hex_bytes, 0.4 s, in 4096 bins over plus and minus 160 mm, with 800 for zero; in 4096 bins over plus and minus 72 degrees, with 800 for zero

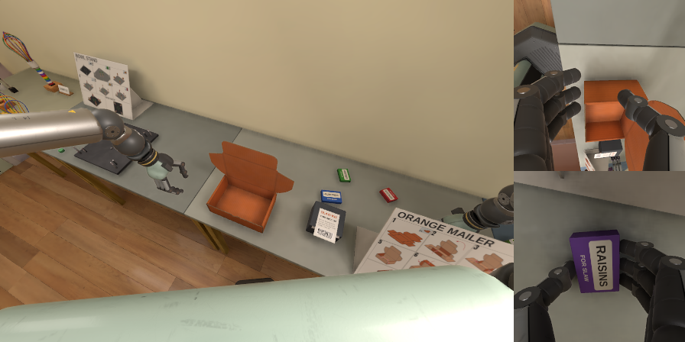R 704 740 220, 1 100 0, -99 1 13, 46, tips 0 -34 145, 23 29 146, 0 29 146, -23 29 146. L -294 606 382, 29 96 3, 38 -14 91, 43, tips 0 31 145, 23 -30 147, 0 -30 147, -23 -30 147. Base. Head -5 54. Camera 759, 0 81 58, 100 0 0

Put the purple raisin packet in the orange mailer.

7DD843633800800800C228008008008008008008008008008007F17FB8018097FF800800800A69800800800800800800800800800800800800800800800800800
